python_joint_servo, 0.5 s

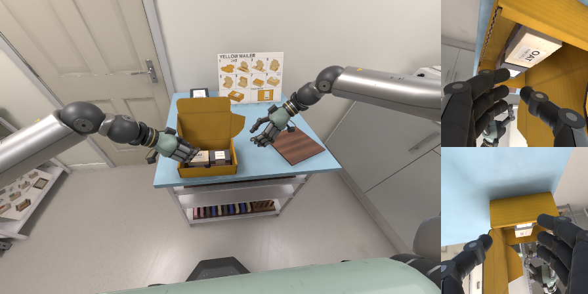R joints 111 54 -117 91 -47 46 -34, 572 -198 129, -4 69 -72, -100 3 8, 55, tips 0 -37 145, 23 36 146, 0 36 146, -23 36 147. L joints 72 54 -65 120 -58 2 -8, 520 62 125, 24 -67 -70, 94 33 0, 13, tips 0 16 145, 23 -15 147, 0 -14 147, -23 -15 147. Torso joints 682. Base. Head -6 47. Camera 134 -8 549, 68 -7 -73, -10 -99 0
right.servo_j([1.939, 0.939, -2.049, 1.593, -0.821, 0.807, -0.594])
right.gripper.move(0.055)
right.move_thumb(0.000, -0.037, 0.145)
right.move_index(0.023, 0.036, 0.146)
right.move_middle(0.000, 0.036, 0.146)
right.move_ring(-0.023, 0.036, 0.147)
left.servo_j([1.256, 0.948, -1.139, 2.097, -1.019, 0.031, -0.135])
left.gripper.move(0.013)
left.move_thumb(0.000, 0.016, 0.145)
left.move_index(0.023, -0.015, 0.147)
left.move_middle(0.000, -0.014, 0.147)
left.move_ring(-0.023, -0.015, 0.147)
torso.move(0.682)
base.move(0.000, 0.000, 0.000)
head.move(-0.101, 0.819)

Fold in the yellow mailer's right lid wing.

right.servo_j([1.692, 0.906, -1.931, 1.277, -0.607, 1.113, -0.608])
right.gripper.move(0.056)
right.move_thumb(0.000, -0.038, 0.145)
right.move_index(0.023, 0.035, 0.147)
right.move_middle(0.000, 0.035, 0.147)
right.move_ring(-0.023, 0.035, 0.147)
left.servo_j([1.249, 0.728, -1.190, 1.960, -0.999, -0.094, -0.140])
left.move_index(0.023, -0.014, 0.147)
